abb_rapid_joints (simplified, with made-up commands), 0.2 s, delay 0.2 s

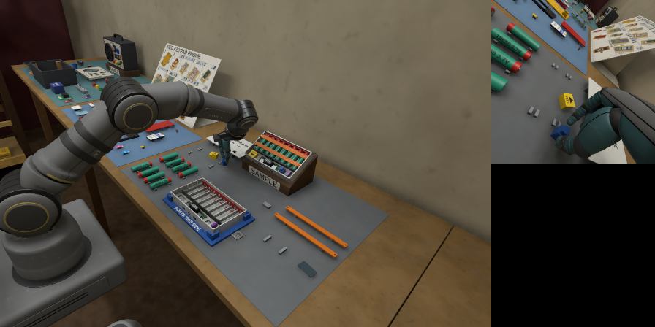R joints 16 44 15 68 29 63 -90, 582 48 31, 0 0 -100, 31 95 0, 11, tips 12 23 105, 13 56 105, 6 36 62. Torso joints 470. Base. Camera 51 -585 508, 60 61 -52, 73 -68 6
MoveAbsJ [15.6,44.5,15.0,68.5,28.8,62.6,-89.7], v10, fine, tool0;
g_MoveTo 10.7;
Set_thumb [12.4,22.7,104.6];
Set_index [12.6,55.9,105.5];
Set_middle [5.6,36.1,61.8];
Set_torso [469.6];
Set_base [0.0,0.0,0.0];

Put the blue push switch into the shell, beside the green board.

MoveAbsJ [15.6,44.5,15.0,68.7,28.9,62.4,-89.8], v10, fine, tool0;
g_MoveTo 2.0;
Set_thumb [12.4,28.9,104.6];
Set_index [12.6,49.9,105.5];
Set_middle [5.6,36.0,61.9];
Set_base [0.0,0.1,0.0];
